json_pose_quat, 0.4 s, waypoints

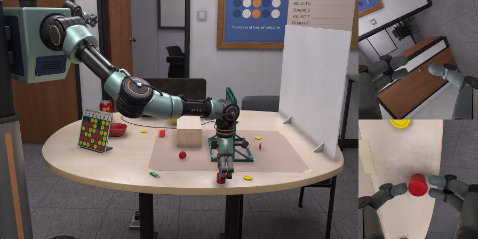R 396 -636 25, -1 0 -100, -65 -76 1, 32, tips 0 -26 129, 12 23 131, -12 24 130. L 603 461 488, 76 50 -42, -57 19 -80, 32, tips 0 25 130, 12 -24 131, -12 -24 131. Base. Camera -554 -1341 570, 69 67 -28, 70 -72 0
{"right": {"position": [0.396, -0.636, 0.025], "rotation": [0.002, 0.939, -0.344, -0.005], "gripper": 0.032, "thumb": [0.000, -0.026, 0.129], "index": [0.012, 0.023, 0.131], "middle": [-0.012, 0.024, 0.130]}, "left": {"position": [0.603, 0.461, 0.488], "rotation": [0.524, -0.623, 0.566, -0.131], "gripper": 0.032, "thumb": [0.000, 0.025, 0.130], "index": [0.012, -0.024, 0.131], "middle": [-0.012, -0.024, 0.131]}, "base": [0.000, 0.000, 0.000]}

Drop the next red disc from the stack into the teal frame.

{"right": {"gripper": 0.022, "thumb": [0.000, -0.022, 0.129], "index": [0.012, 0.019, 0.131], "middle": [-0.012, 0.019, 0.130]}, "left": {"thumb": [0.000, 0.026, 0.129], "index": [0.012, -0.023, 0.131]}}
